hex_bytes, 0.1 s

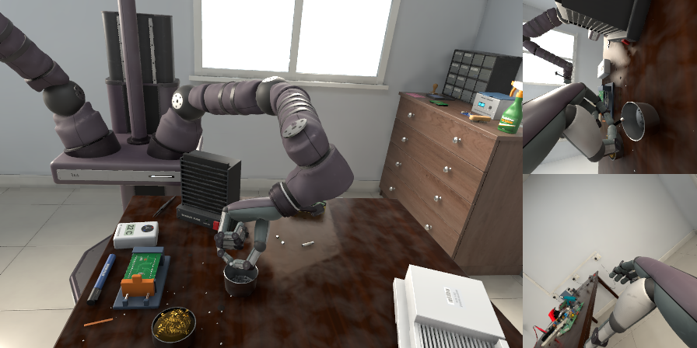R -647 308 482, 86 13 -49, -48 -10 -87, 114, tips 15 -24 137, 21 109 141, 4 109 141, -13 110 136, -28 111 118. L -33 422 486, -35 79 -50, 82 0 -57, 0, tips 17 -32 122, 18 -48 123, 7 -37 67, -9 -35 59, -23 -35 54. Camera 486, 3 42 90, 100 -6 0

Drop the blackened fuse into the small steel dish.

80080080080080080000080080080080080080080080080080080080080080080081F80183A800800800FFF800800800800800800800800800800800800800800800
